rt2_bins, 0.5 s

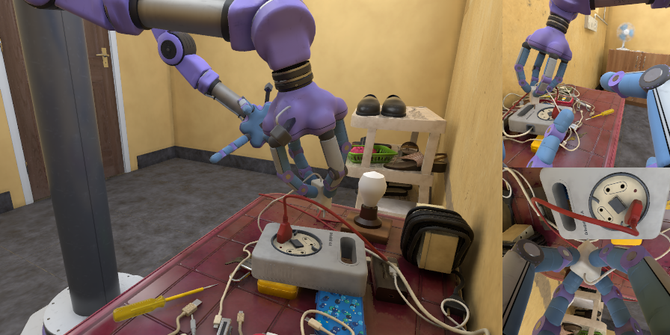R 742 -85 706, 24 24 -94, -70 72 1, 29, tips 0 -24 178, 19 0 178, 1 24 178, -19 0 178. L 548 94 775, 24 -95 19, -66 -2 75, 56, tips 0 38 179, 146 0 158, 0 -38 179, -146 0 158. Camera 831 -609 893, -37 88 -29, 92 39 1

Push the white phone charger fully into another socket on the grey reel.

0 122 110 105 128 128 128 236 128 123 131 134 128 134 128 134 133 122 128 134 128 128 128 128 128 128 181 128 128 128 128 128 128 128 128 128 128 128 128
